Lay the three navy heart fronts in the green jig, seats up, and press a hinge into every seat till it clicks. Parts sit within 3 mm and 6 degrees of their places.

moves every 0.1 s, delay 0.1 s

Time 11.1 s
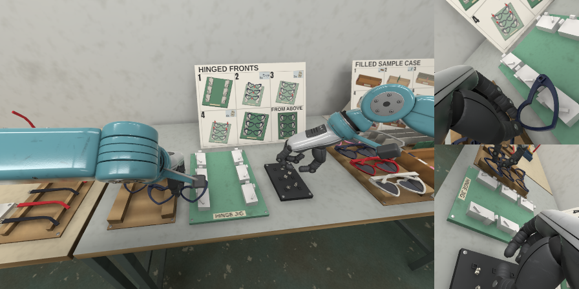C537 R552578327500600500405500531004t518533606i518561608m506544575e626537272 L482582316500600500501500400006t516464625i521445625m504442626e410529277

L556502508t500486495i499507497e552499519
L553504507
L540509506
L525512504t500487496
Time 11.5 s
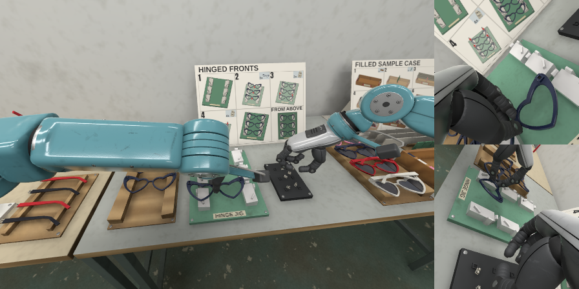C537 R552578327500600500405500531004t518533606i518561608m506544575e626537272 L502583319500600499501499400005t516463624i520445625m504442625e427530283

L511509502501501500500
hold
L500501500
hold
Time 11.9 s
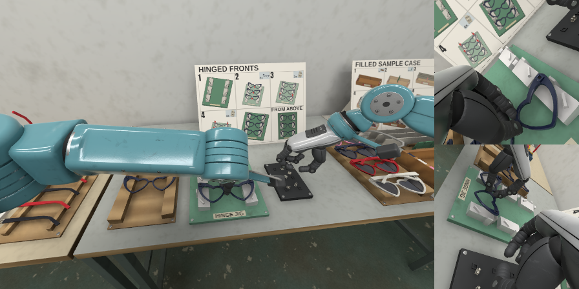C537 R552578327500600500405500531004t518533606i518561608m506544575e626537272 L507586320500600500500500400005t516463625i520445625m504442625e434532284

L500501500
L500503500500498500500
L500506499
L500508499500498500500
L500508500t499490497i500504499m500505498
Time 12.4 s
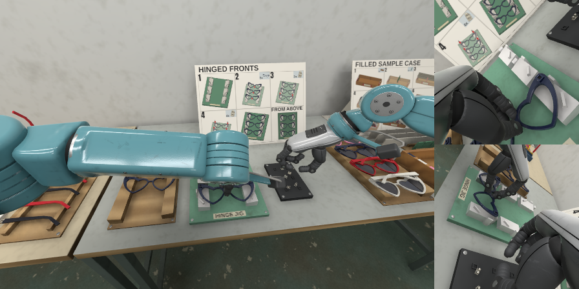C537 R552578327500600500405500531004t518533606i518561608m506544575e626537272 L507587320500600500502500400005t516463625i520445625m504442625e434533284

L500505501t500497499i500501499m500502499
L500502500t500501500i500499500m500499500
Lt500501500i500499500m500498500
Lt500501500i500498500m500498500
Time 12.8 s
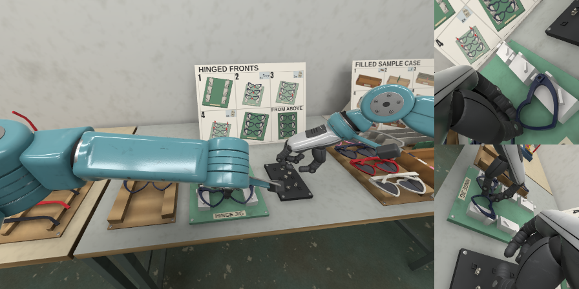C537 R552578327500600500405500531004t518533606i518561608m506544575e626537272 L507590319500600500503500400008t516465625i520444625m504441625e435534285

Lt500502500i500498500m500497500
Lt500506500i500493500m500495500
Lt499508499i500492500m500495500
Lt499508499i501494500
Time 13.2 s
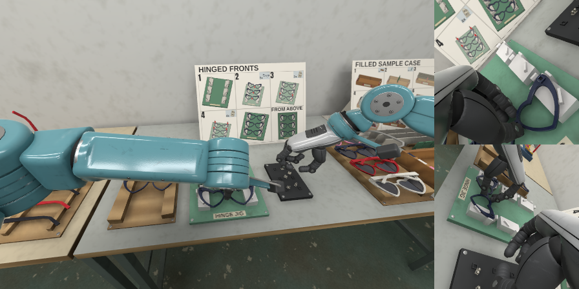C537 R552578327500600500405500531004t518533606i518561608m506544575e626537272 L507590319500600500503500400016t516469625i520439625m504436625e435534285

hold
L499499500t499500500i501499500
L496490501t500498501
L490482502
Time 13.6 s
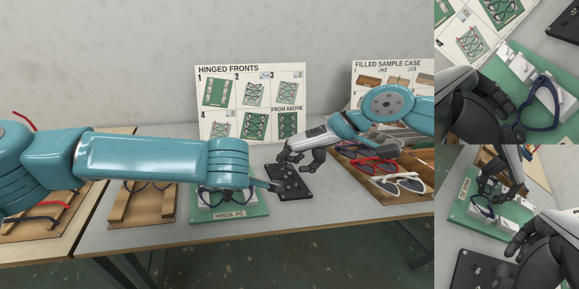C537 R552578327500600500405500531004t518533606i518561608m506544575e626537272 L506589319500600500503500400024t515474624i521435625m504434625e434533284

L473481506500501500500
L455486510t500499500e458490490
L445493511
L443497511
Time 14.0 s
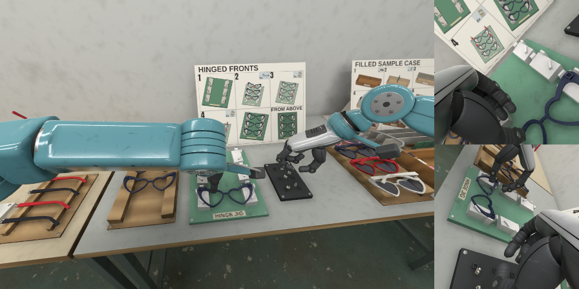C537 R552578327500600500405500531004t518533606i518561608m506544575e626537272 L496583322500600500502500400023t515473625i521435625m504434625e424530282

L443500512
L443500512500501500500e456502477
L444501512e459502475
L446503511e466504476
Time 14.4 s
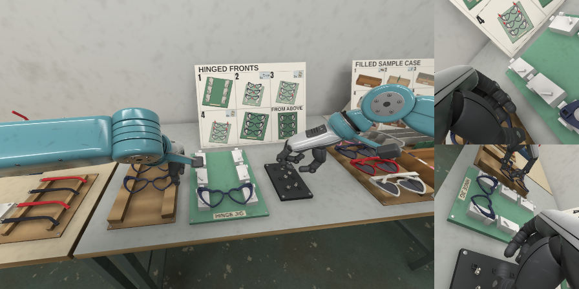C537 R552578327500600500405500531004t518533606i518561608m506544575e626537272 L469582327500600501502501400023t515472625i521435625m504434625e399531271

L457508509
L472511506499501500500
L487508503
L495503501
